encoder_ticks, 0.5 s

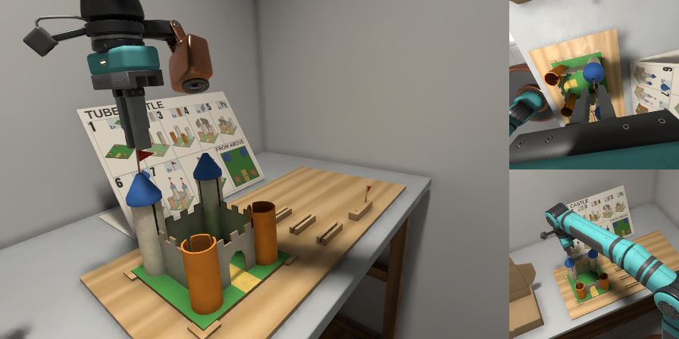R joints -14 2 94 0 84 112, 664 152 232, 0 0 -100, 99 -13 0, 16. Camera 292 397 313, 54 -78 -32, -83 -55 -7
1887,2075,3116,2047,3001,3321,16

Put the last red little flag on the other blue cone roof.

1979,1993,3206,2047,2993,3226,20
